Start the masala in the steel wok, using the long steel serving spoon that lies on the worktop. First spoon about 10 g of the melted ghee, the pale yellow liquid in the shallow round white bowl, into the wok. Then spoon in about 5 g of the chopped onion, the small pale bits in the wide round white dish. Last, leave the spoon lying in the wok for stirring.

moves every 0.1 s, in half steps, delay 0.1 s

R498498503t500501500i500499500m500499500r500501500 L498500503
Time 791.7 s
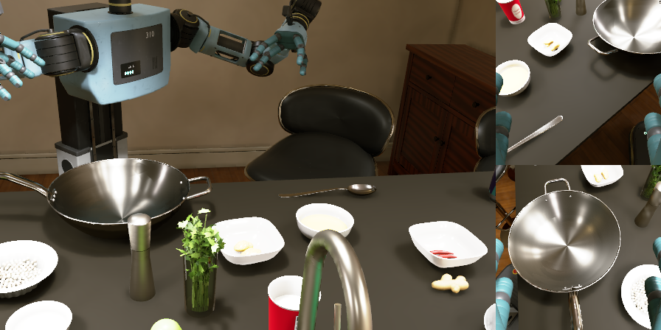C525 R392579505573568504502503400112t519434631i519566631m481566631r481434631e321591553 L524588588465555424412508547112t519566631i519434631m481434631r481566631e516608681

R505500503t500512500i500488500m500488500r500512500 L503500507
R515502502 L507498511500496500500
R534508502499500502500t500511499i500489499m500489499r500511499 L518498520500494500500
R553512501500498504500t500511499i500490499m500490499r500510499 L529498529500490500500
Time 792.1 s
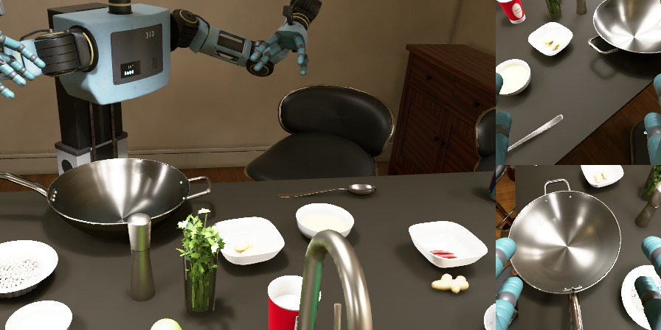C525 R394580505573568504502503400091t519447631i519554631m481554631r481446631e321591552 L525588589466555424411508545112t519566631i519434631m481434631r481566631e516608681

R575518503499498506500t500512500i500489500m500489500r500511500 L543500542500486500500
R597522502498498508500t500513500i500488500m500488500r500512500 L552500553500482500500
R618528501498498508500t500513500i500488500m500488500r500512500 L563500566500478500500
R639532502497498510500t500512500i500488500m500488500r500512500 L571498575500474500500
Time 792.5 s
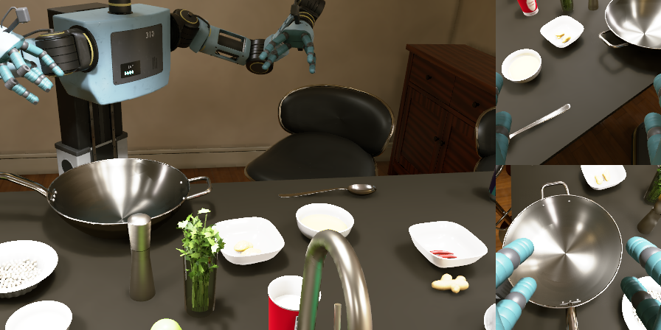C525 R405583504570571504503503400066t519460631i519543631m481543631r481457631e322588548 L532588594472555421408508539112t519566631i519434631m481434631r481566631e515607685

R654538504498498511500t500512500i500488500m500488500r500512500 L573498584500472500500
R665542508497498512500t500507500i500488500m500488500r500512500 L575500589500472500500
R668546515498498511500t500505500i500490500m500490500r500510500 L569500588500472500500
R668550524497496510500t500504500i500495500m500495500r500505500 L561500585501474498500
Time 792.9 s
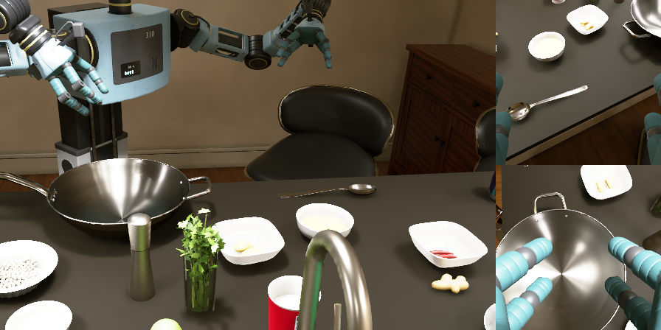C525 R433590504564576505504503400038t519473631i519528631m481528631r481472631e334581528 L546588609485555418403508523112t519566631i519434631m481434631r481566631e512606697

R663552535497496510500t500504499i500495499m500495499r500505499 L552498576501478498500
R660556545497498510500t500512497i500483495m500483495r500517495 L541498567501482498500
R657558557497498510500t500504499i500492498m500492498r500508498 L532498552500486500500
R654562567497498510500t500497501i500503501m500503501r500497501e657516436 L521498538500490500500e495496513
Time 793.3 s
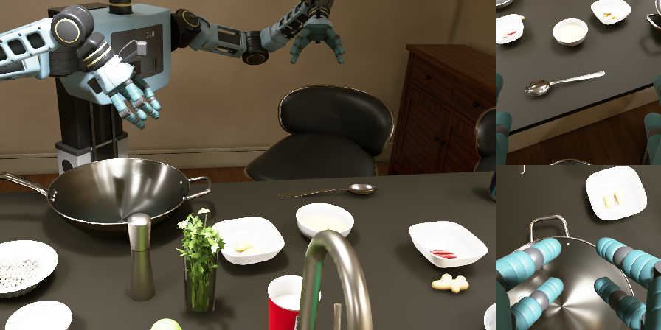C525 R456598508560580505506502400020t519482629i519518629m481518629r481482629e349581516 L553588619494555417401508513112t519566631i519434631m481434631r481566631e510604703

R651564575497498510500 L513500524500492500500e495500509
R648566580496498511500
R647568581496498511500
R643570584496498511500
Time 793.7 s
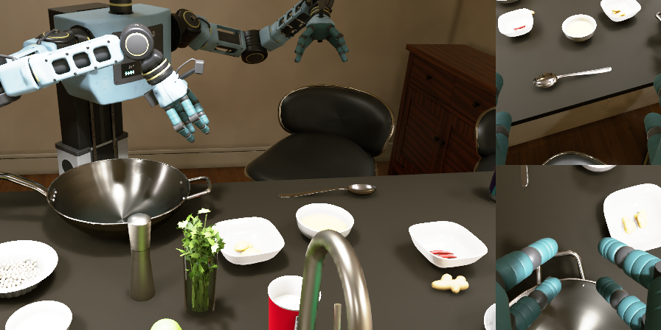C525 R480608519554584506508502400031t519476631i519523631m481523631r481477631e374584506 L556588622498555416401508508112t519566631i519434631m481434631r481566631e509604705

R641570584497498510500
R637570587497498510500
R634570588497496510500
R630570587497496510500
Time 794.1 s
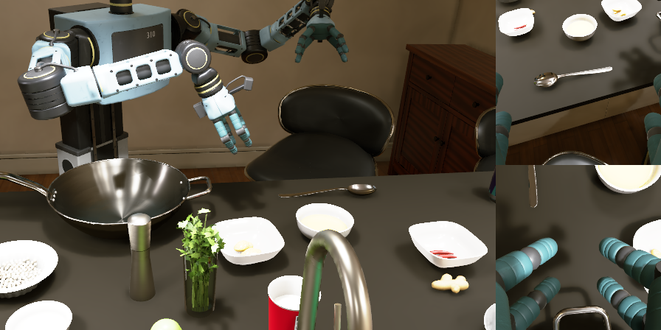C525 R503620532548588505509501400031t519476631i519524631m481524631r481476631e402587507 L556588623498555417401508508112t519566631i519434631m481434631r481566631e509604706

R625572587497498510500
R618572587497498510500
R607572583497498510500
R595572576497498510500
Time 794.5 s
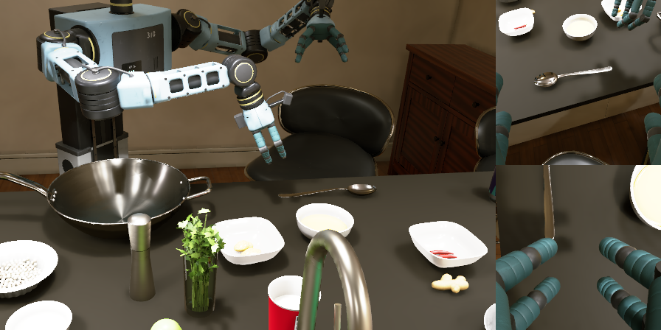C525 R526633547541591505511501401031t519476631i519524631m481524631r481476631e430590522 L556588623498555417401508508112t519566631i519434631m481434631r481566631e509604706

R580570565498498508500
R568570555497498505500
R551566543498500503500
R537560532499500502500
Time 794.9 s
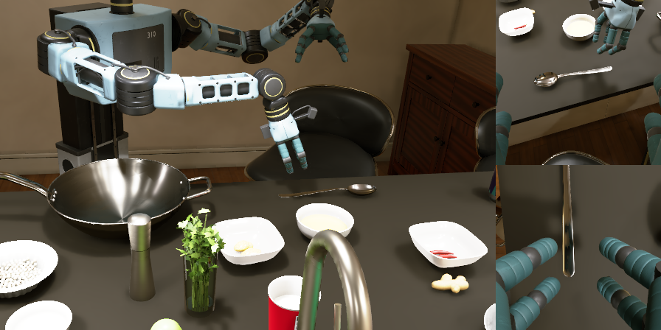C525 R539644556536593505513500401031t519476631i519524631m481524631r481476631e443593538 L556588623498555416401508508112t519566631i519434631m481434631r481566631e509604706

R524550519
R511542509
R503532502498500499500
R498522499
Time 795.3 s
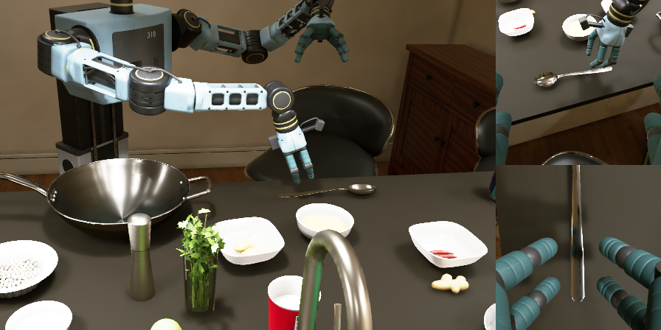C525 R542652558535593505512500401031t519476631i519524631m481524631r481476631e446596544 L556588623498555416401508508112t519566631i519434631m481434631r481566631e509604706

R496514500
hold
R496502500
hold
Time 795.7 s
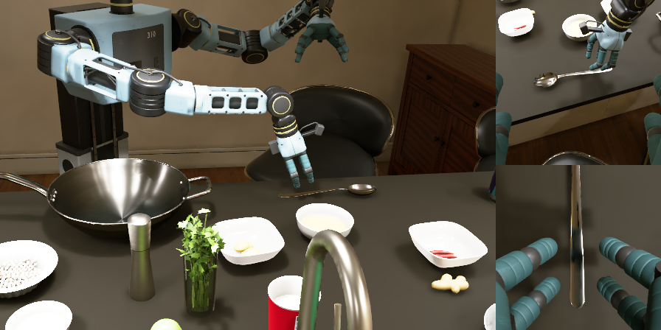C525 R542654558536593504513500401031t519476631i519524631m481524631r481476631e446597545 L556588623498555416401508508112t519566631i519434631m481434631r481566631e509604706

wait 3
L496498500
R493496500 L493496500
R491496499
hold
L494498499
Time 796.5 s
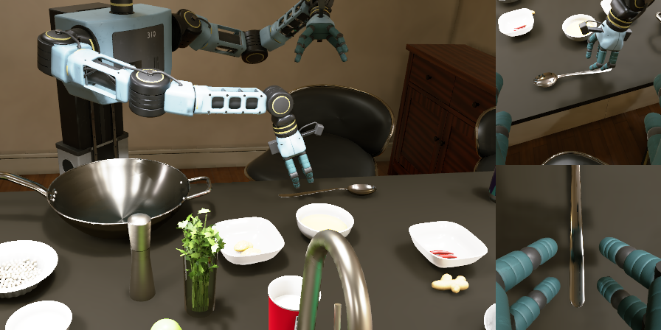C525 R542654558536593504513499401031t519476631i519524631m481524631r481476631e446597544 L556587623498555416401508508112t519566631i519434631m481434631r481566631e509604706

R496498500
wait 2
R497500501
R497504501
R499508502
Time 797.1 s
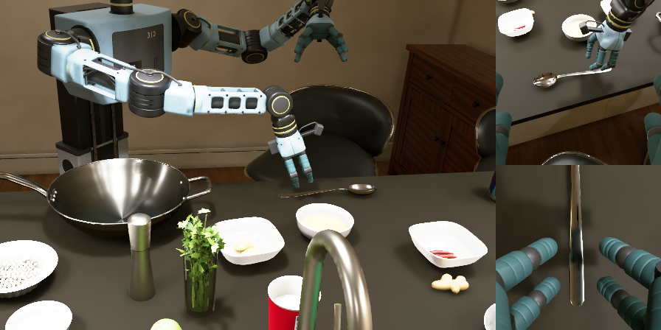C525 R542654558536593504513500401031t519476631i519524631m481524631r481476631e446597544 L556588623498555416401508508112t519566631i519434631m481434631r481566631e509604706

R499512502
R501514503
R501514503
R501512503
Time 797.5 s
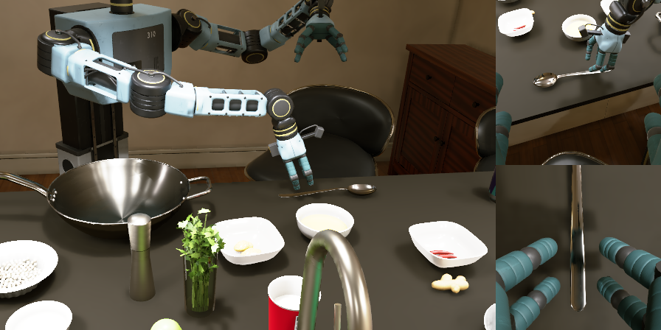C525 R542656559535593504513500401031t519476631i519524631m481524631r481476631e447597545 L556588623498555416401508508112t519566631i519434631m481434631r481566631e509604706

R499512502
R499512502502500501500
R497514501
R497514501
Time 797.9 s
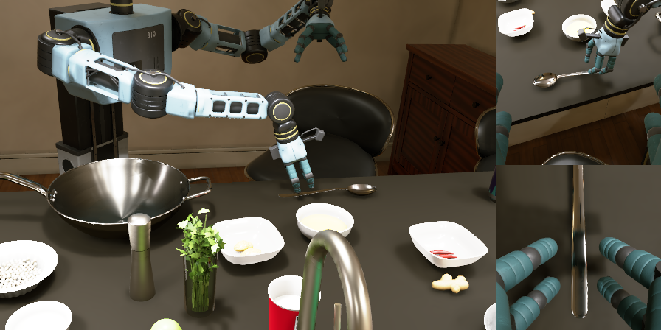C525 R543659559535594505513500401031t519476631i519524631m481524631r481476631e448598548 L556588623498555416401508508112t519566631i519434631m481434631r481566631e509604706

R496514500
R496512500
R496512500
R496512500
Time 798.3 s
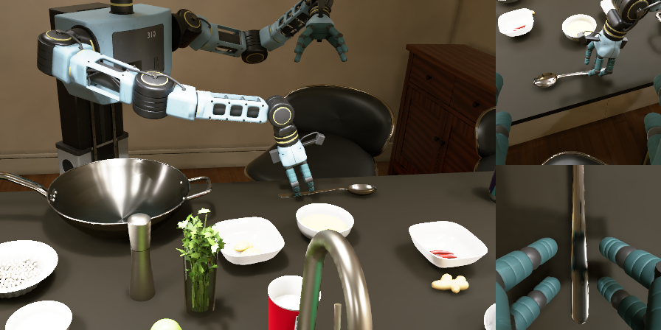C525 R543661559535594505513501401031t519476631i519524631m481524631r481476631e448599549 L556588623498555416401508508112t519566631i519434631m481434631r481566631e509604706

R496512500
R496514500
R496514500
R496514500
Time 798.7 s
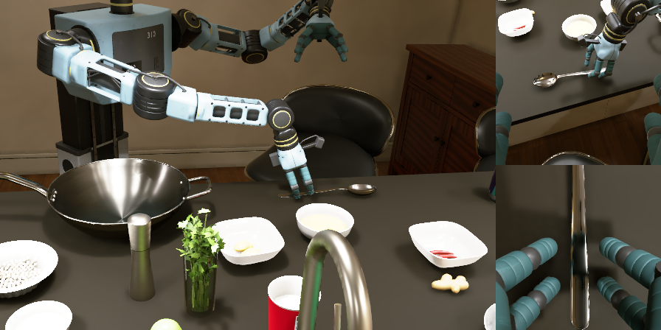C525 R543663559535594505513500401031t519476631i519524631m481524631r481476631e448600550 L556587623498555416401508508112t519566631i519434631m481434631r481566631e509604706

R496498500
hold
hold
hold
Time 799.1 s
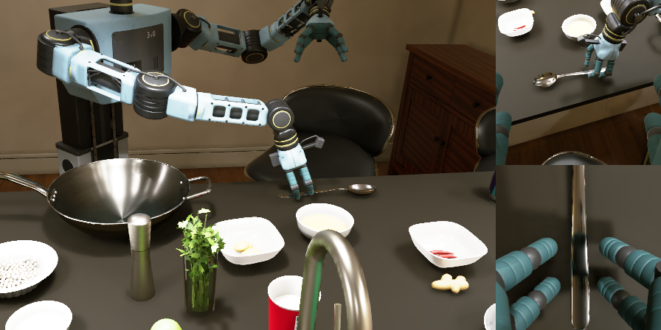C525 R543663559535594505513500401031t519476631i519524631m481524631r481476631e448600550 L556588623498555416401508508112t519566631i519434631m481434631r481566631e509604706

hold
hold
Rt500505500i500495500m500496500r500505500
hold
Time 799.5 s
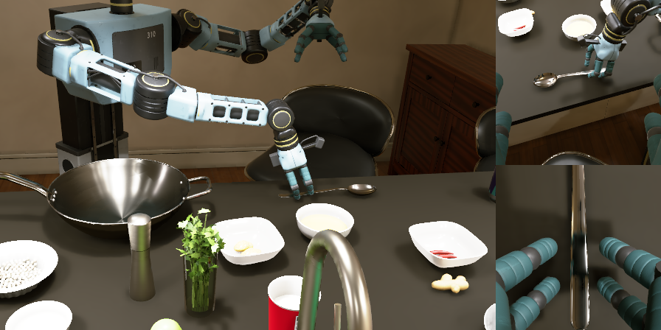C525 R543663559535594505513500401029t519477631i519523631m481523631r481477631e448600550 L556588623498555416401508508112t519566631i519434631m481434631r481566631e509604706

Rt500505500i500495500m500495500r500505500
Rt500505500i500495500m500495500r500505500
Rt500504500i500495500m500495500r500505500
Rt500505500i500495500m500495500r500505500
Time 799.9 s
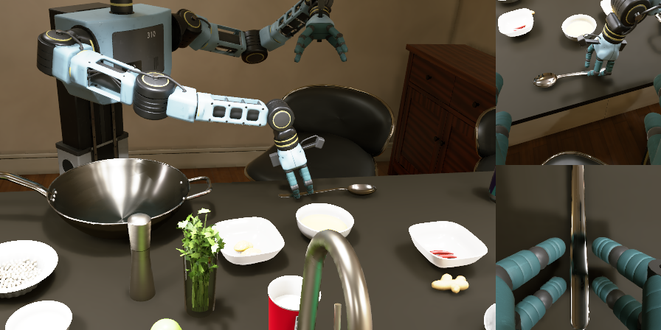C525 R543663559535594505513500401018t519483631i519517631m481519631r481482631e448600550 L556588623498555416401508508112t519566631i519434631m481434631r481566631e509604706

Rt500505500i500495500m500495500r500505500
Rt500505500i500495500m500495500r500505500
Rt500505500i500495500m500495500r500505500
Rt500505500i500495500m500495500r500505500
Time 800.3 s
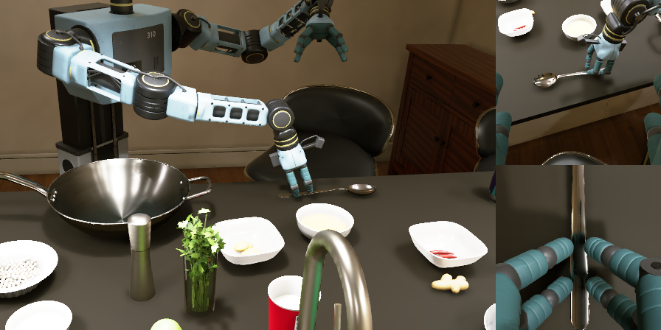C525 R543663559535594505513500401006t519489631i519512631m481514631r481488631e448600550 L556588623498555416401508508112t519566631i519434631m481434631r481566631e509604706

Rt500505500i500495500m500495500r500505500
Rt500504500i500495500m500500499r500505500
Rt500501499i500498499m500497499r500503499
Rt500504499i500494498m500493498r500506498
Rt500504498i500494497
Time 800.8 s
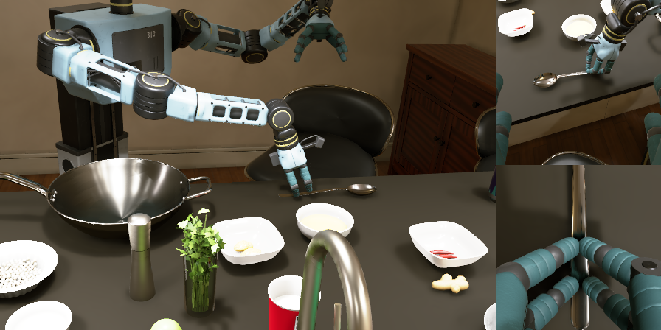C525 R543663559535594505513500401000t519494631i519507631m481509631r481493631e448600550 L556588623498555416401508508112t519566631i519434631m481434631r481566631e509604706

Rr500505498
R494500499
R489500498t500503499i500495498
R481500496
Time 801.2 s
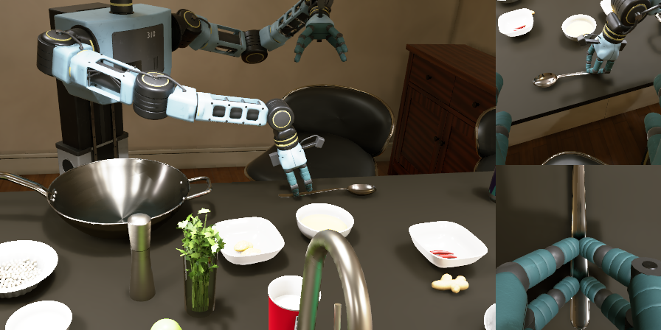C525 R543663559535594505513500401000t519494631i519507631m481509631r481493631e448600550 L556588623498555416401508508112t519566631i519434631m481434631r481566631e509604706

R471500494
R459500494t500503499
R449500492t500502499
R444500492i500496498
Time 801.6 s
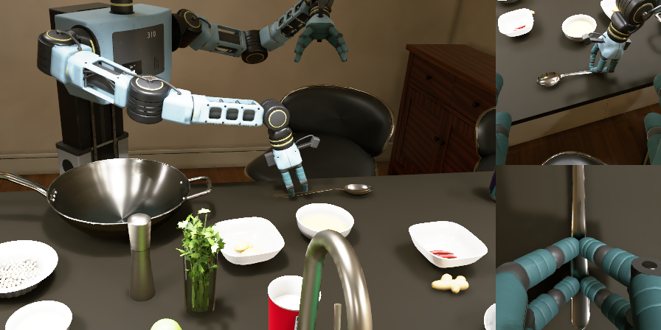C525 R538663559535593505512500401000t519494631i519507631m481509631r481493631e444601542 L556588623498555416401508508112t519566631i519434631m481434631r481566631e509604706

R445500490
R453500493
R464500494
R474500496t500501499i500497498m500496498r500504498
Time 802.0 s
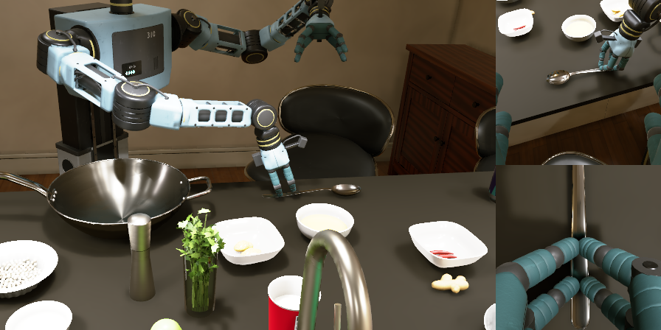C525 R531663557535593505512500401000t519494631i519507631m481509631r481493631e438602533 L556587623498555416401508508112t519566631i519434631m481434631r481566631e509604706

Rt500494500i500504500m500502499r500497499
Rt500485500i500514500m500511500r500488500
Rt500483500i500517500m500515500r500483500
Ri500514500
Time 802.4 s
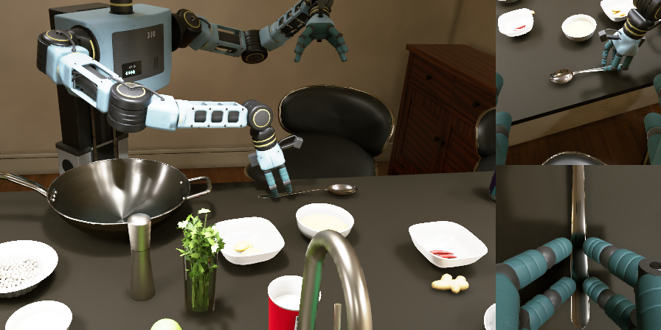C525 R529663557535594505513500401014t519484631i519514631m481514631r481487631e437602532 L556588623498555416401508508112t519566631i519434631m481434631r481566631e509604706

Rt500494500i500507500m500507500r500492500
hold
hold
hold
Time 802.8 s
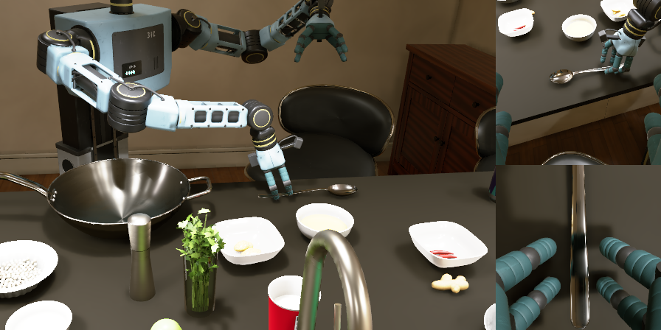C525 R530663557535594505513500401032t519475631i519524631m481523631r481476631e437602532 L556588623498555416401508508112t519566631i519434631m481434631r481566631e509604706

hold
R496498500t500501500
R491494499499500506500
R488488497496500514500
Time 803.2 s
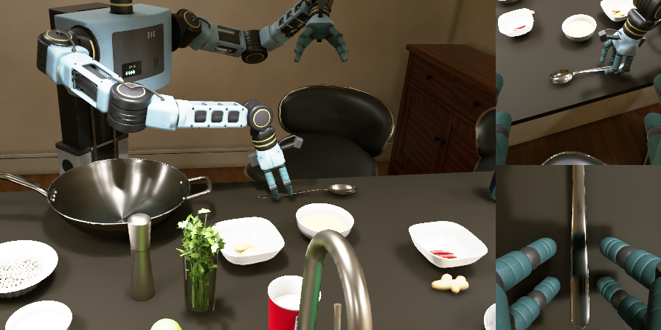C525 R529663557535594505513500401032t519476631i519524631m481524631r481476631e437602532 L556588623498555416401508508112t519566631i519434631m481434631r481566631e509604706

R480482498496498526500
R474482496494498536500
R470484496493498543500
R470488496493500543500
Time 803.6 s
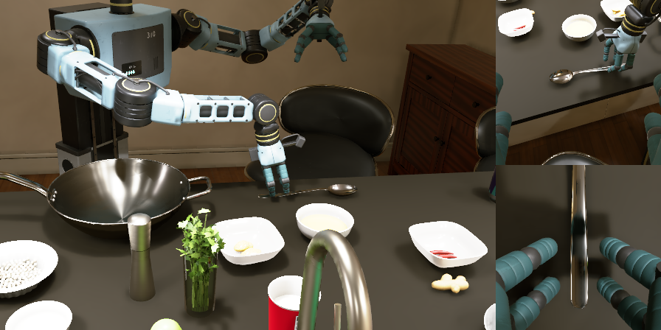C525 R526660557518598503513500401032t519476631i519524631m481524631r481476631e441598537 L556588623498555416401508508112t519566631i519434631m481434631r481566631e509604706

R474492496493500535500
R480494498496500526500
R487496499
R491496499499500506500
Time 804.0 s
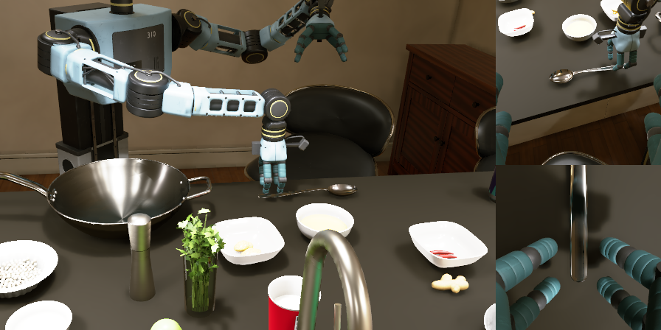C525 R523660556502600500513500401032t519476631i519524631m481524631r481476631e445597543 L556588623498555416401508508112t519566631i519434631m481434631r481566631e509604706

hold
R496498500
hold
hold
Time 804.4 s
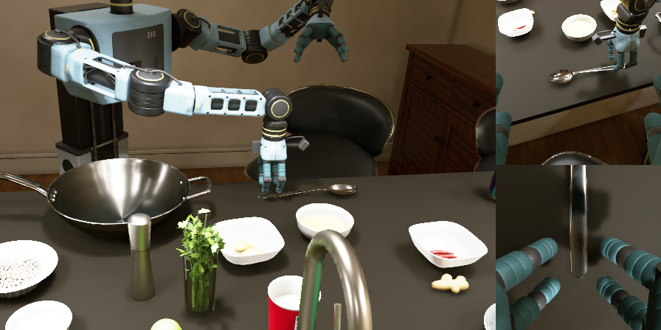C525 R522659556501600500513500401032t519476631i519524631m481524631r481476631e446596544 L556588623498555416401508508112t519566631i519434631m481434631r481566631e509604706

R497502501
R497508501
R496512500500502500500
R496514500
R496514500499502502500
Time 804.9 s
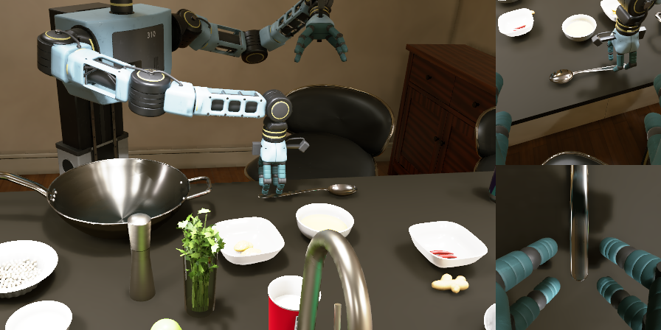C525 R522661556501600500513500401032t519476631i519524631m481524631r481476631e446597545 L556588623498555416401508508112t519566631i519434631m481434631r481566631e509604706

R496514500
R496512500
R497512498
R497512498
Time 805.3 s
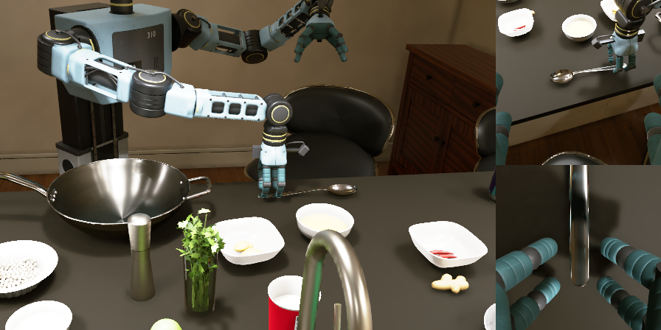C525 R522663556500600500512500401032t519476631i519524631m481524631r481476631e447598546 L556588623498555416401508508112t519566631i519434631m481434631r481566631e509604706

R497512498
R497512501
R496512500
R496498500t500499500
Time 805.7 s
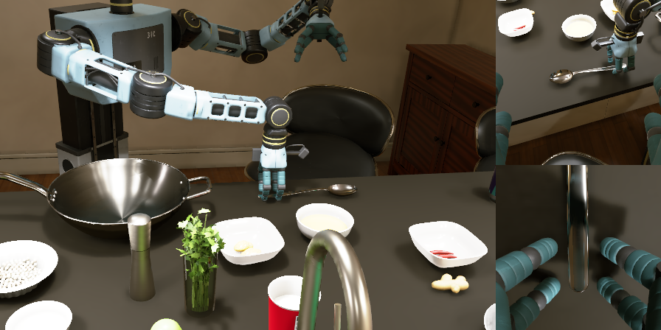C525 R522665556500600500512500401032t519477631i519525631m481524631r481477631e447598547 L555587623498555416401508508112t519566631i519434631m481434631r481566631e509604706

hold
hold
Rt500499501
Ri500499501
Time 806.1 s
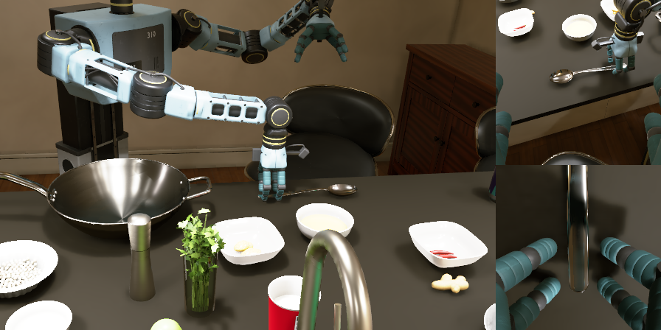C525 R523665556500600500512500401032t519476631i519524631m481524631r481476631e447598546 L556588623498555416401508508112t519566631i519434631m481434631r481566631e509604706

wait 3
R496502500i500500499
hold
Rt500506499i500494499m500496500r500505500
Rt500506500i500495500
Rm500496500
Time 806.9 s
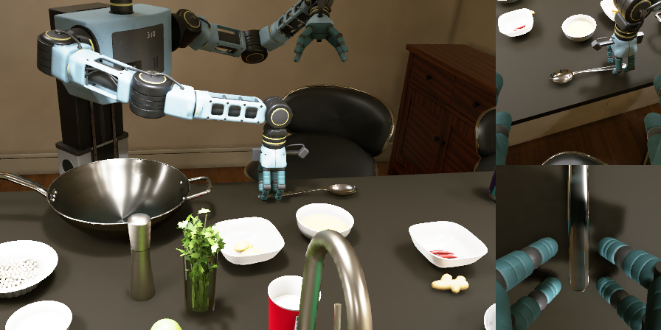C525 R522665556500600500512500401027t519478631i519521631m481522631r481478631e447598546 L556587623498555416401508508112t519566631i519434631m481434631r481566631e509604706

Rt500505500i500496500m500496500r500504500
R497500498t500506499i500495500m500496500r500504500
Rt500506499m500496500r500504500
Rt500505500i500496500m500496500r500504500
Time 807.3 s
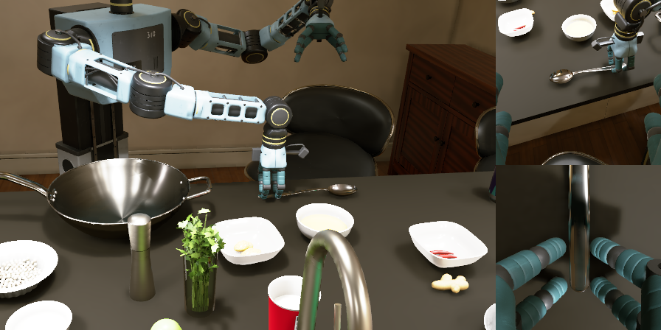C525 R523665556500600500512500401014t519485631i519516631m481517631r481484631e447598546 L556588623498555416401508508112t519566631i519434631m481434631r481566631e509604706

Rt500504500i500496500m500496500r500504500
Rt500504500i500495500m500496500r500504500
R496502500t500503500i500501500m500496500r500504500
Rt500499500i500501500m500496500r500504500
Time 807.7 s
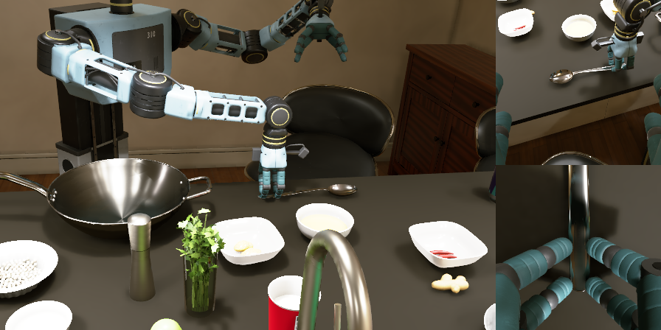C525 R523665556500600499512500401009t519488631i519514631m481512631r481488631e447598547 L556587623498555416401508508112t519566631i519434631m481434631r481566631e509604706

R496502500m500496500r500504500
Rm500496500r500504500
Rm500496500r500505500
Rm500495500
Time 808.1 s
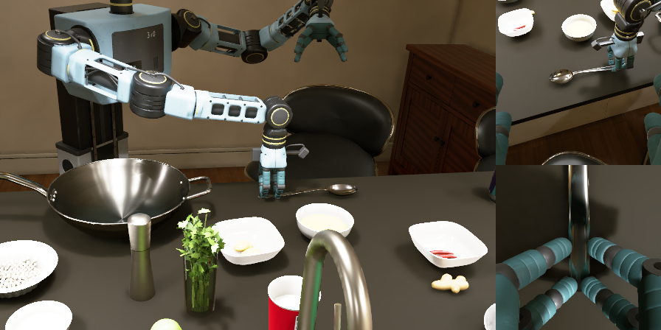C525 R522665556500600499512499401011t519487631i519514631m481509631r481492631e447598547 L556588623498555416401508508112t519566631i519434631m481434631r481566631e509604706

Rm500495500r500504500
Rt500506497i500490496m500490495r500509495
Rt500513494i500479491m500480489r500519489
Rt500518491i500473485m500472482r500527482
Rt500513493i500478487
